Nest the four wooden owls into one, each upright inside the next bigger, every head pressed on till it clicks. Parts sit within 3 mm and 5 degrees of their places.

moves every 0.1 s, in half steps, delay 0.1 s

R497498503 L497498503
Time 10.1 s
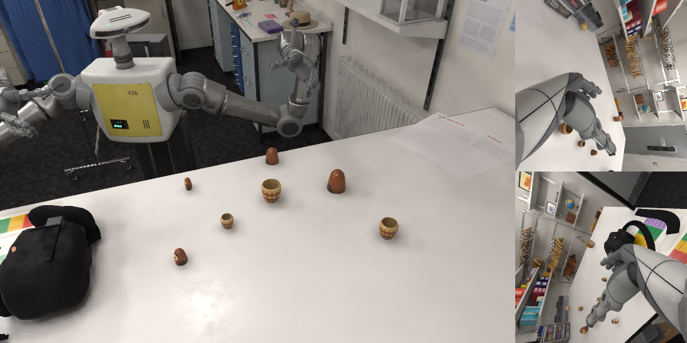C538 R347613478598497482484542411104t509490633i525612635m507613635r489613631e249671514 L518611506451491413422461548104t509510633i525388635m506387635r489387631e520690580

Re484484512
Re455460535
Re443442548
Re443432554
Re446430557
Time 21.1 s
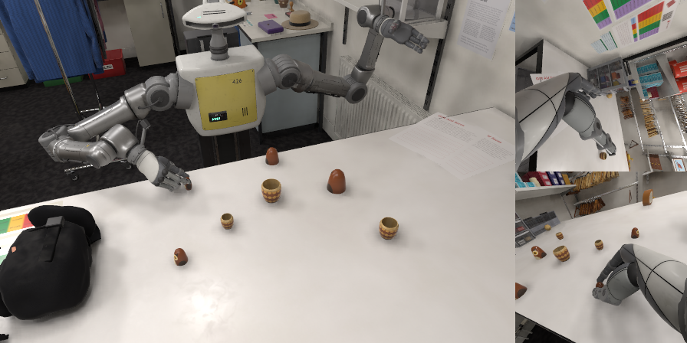C538 R434681482573564523530500405004t516536634i517563635m507547579r489544570e317675534 L620611572487491401409461516104t509510633i525388635m506387635r489387631e595690642

R500464502t501509498i501492498m500500497r500500497
R500460500t501508497i501491497m500500497r500500497
R498464502t500508497m500500497r500500497
R498476502t501509497m500500497r500501497
Rt501510497m500500497r500501497
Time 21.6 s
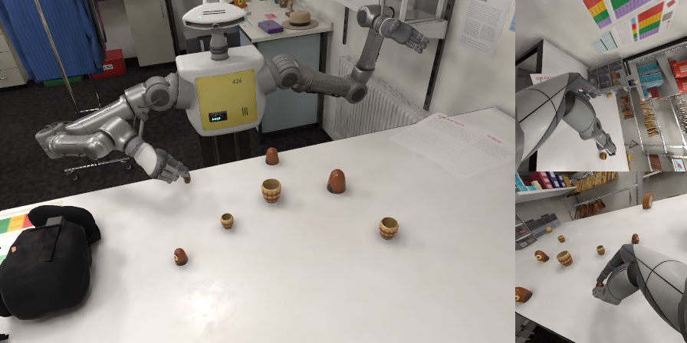C538 R434673482573564523530500405003t516536634i517563635m507548574r489544565e317670532 L620611572487491401409461516104t509510633i525388635m506387635r489387631e595690642

Rt501510497m500500497r500501497
Rt501510497m500500497r500501497
R500498500t501510497i502491497m500500497
R511490487500504498500t501511497i502490497m500501497r500501499
R525484468500508498500t501511497r500501499
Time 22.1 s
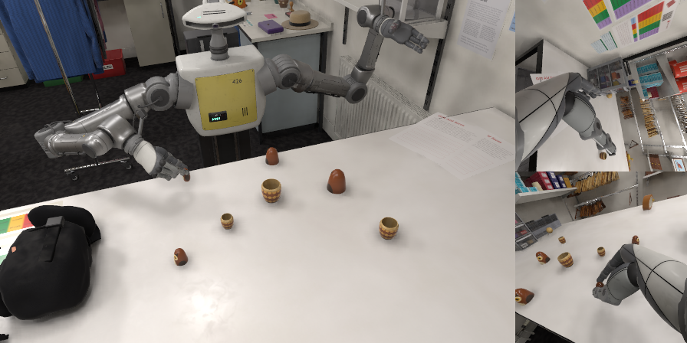C538 R435672481573564523530500405003t516536634i517563635m507548569r489546561e317670531 L620611572487491401409461516104t509510633i525388635m506387635r489387631e595690642

R540480447500512500500t501511497
R554478432502516502500t501510497
R561482423500520502500t501510497i501489496
R563486421500522500500
R565490421500522500500
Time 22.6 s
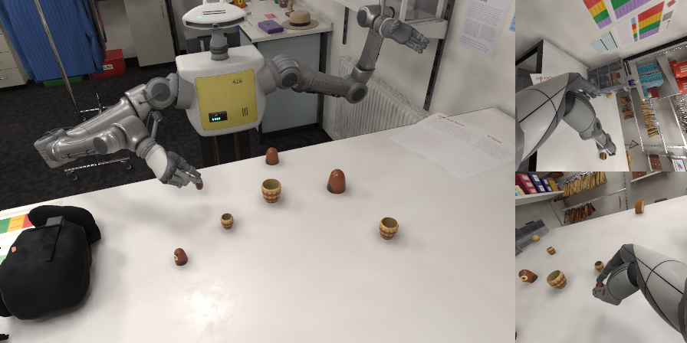C538 R448667464575564514517501402003t516537634i517563635m507549567r489546560e327666512 L620611572487492401409461516104t509510633i525388635m506387635r489387631e595690642

R565496421498522500500
R562504423498520500500
R556508428500520500500
R543512445500516500500
R527514464498512500500
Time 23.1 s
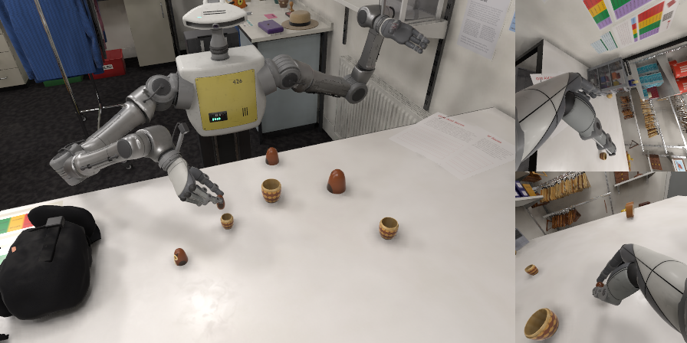C538 R465668442577564502500503400003t516537634i517563635m507549567r489546560e347669492 L620611572487492401409461516104t509510633i525388635m506387635r489387631e595690642

R511508485
R502502498
hold
hold
hold
Re490472499
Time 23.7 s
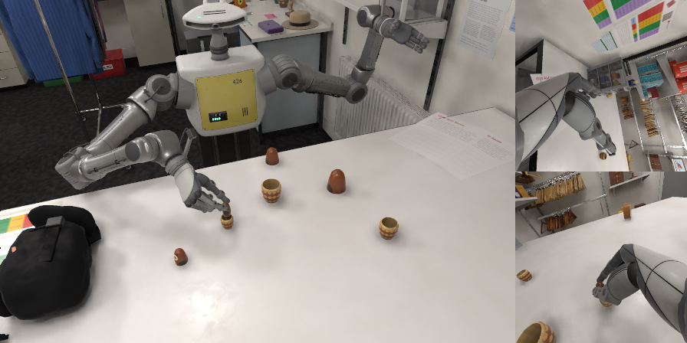C538 R468670439577564498497502400003t516537634i517563635m507549567r489546560e352670489 L620611572487491401409461516104t509510633i525388635m506387635r489387631e595690642

Re482442499
Re478426500
Re484424501
Re484424503
Re492432501 Le500500500
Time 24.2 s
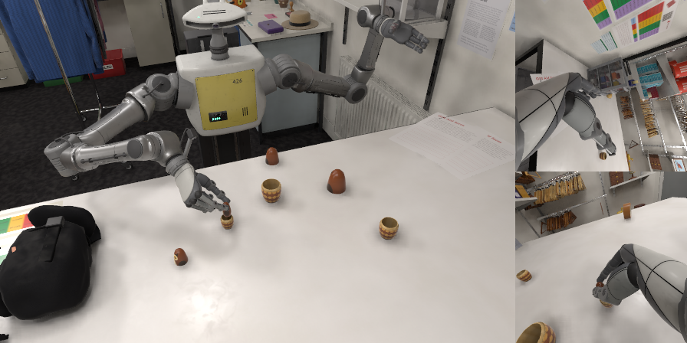C538 R468670439577564498496501400003t516537634i517563635m507549567r489546560e348656489 L620611572487491401409461516104t509510633i525388635m506387635r489387631e595690642

hold
Rt501511497
R496498500
Rt501511497
hold
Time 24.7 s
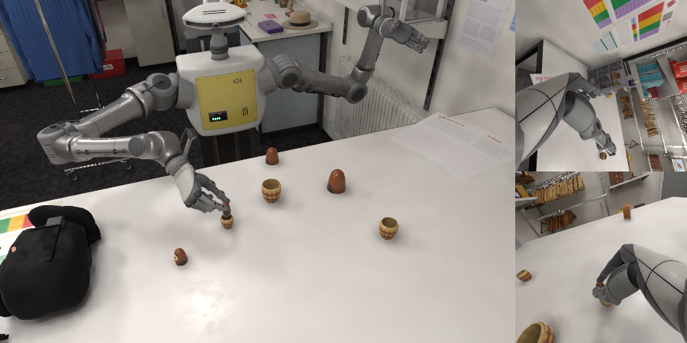C538 R467670439577564498496502400003t516536634i517563635m507549567r489546560e346647489 L620611572487491401409461516104t509510633i525388635m506387635r489387631e595690642

R498500502t501511497
R496508504498500500500
R496518506496500500500t501511497e494506503
R496528504t501511497e494506502
R496530502t501511497e498514502
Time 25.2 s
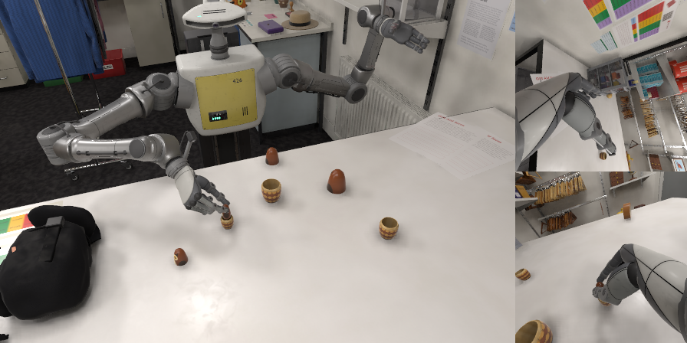C538 R467673439577564497497500400003t516536634i517563635m507549567r489546560e346648490 L620611572487491401409461516104t509510633i525388635m506387635r489387631e594690642

R498526502t501511497e502520500
R498518502t501511497e500510500
R498514502t501511497
Rt500508498i501493498
R498494502t500502499i500498499
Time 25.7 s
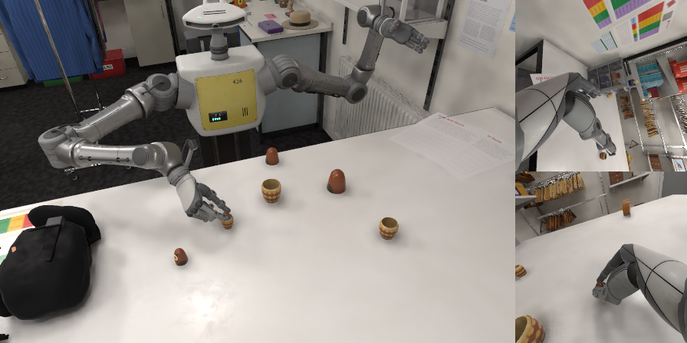C538 R467678439577564497497500400003t516536634i517563635m507549567r489546560e346651490 L620611572487491401409461516104t509510633i525388635m506387635r489387631e595690642

R498494502t500499500i500501500
R498494502
Rt500499500i500501500
Rt500499500
Rt499497500i499503500
